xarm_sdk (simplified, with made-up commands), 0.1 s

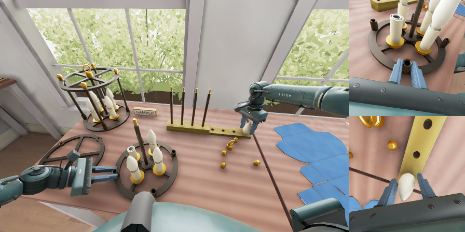R 472 -467 45, -15 -3 -99, 97 18 -15, 46. L 382 163 33, 15 -85 -50, -98 -18 0, 20. Base. Camera 112 -17 518, 74 -16 -66, -21 -98 0
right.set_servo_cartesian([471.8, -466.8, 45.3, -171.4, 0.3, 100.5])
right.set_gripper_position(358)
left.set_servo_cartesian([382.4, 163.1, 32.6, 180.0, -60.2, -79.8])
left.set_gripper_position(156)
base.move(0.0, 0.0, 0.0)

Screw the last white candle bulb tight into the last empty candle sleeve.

right.set_servo_cartesian([471.8, -466.9, 45.1, -171.4, 0.4, 100.5])
right.set_gripper_position(203)
left.set_servo_cartesian([382.4, 163.1, 32.6, 180.0, -60.2, -79.7])
left.set_gripper_position(120)
base.move(0.2, 0.0, 0.0)
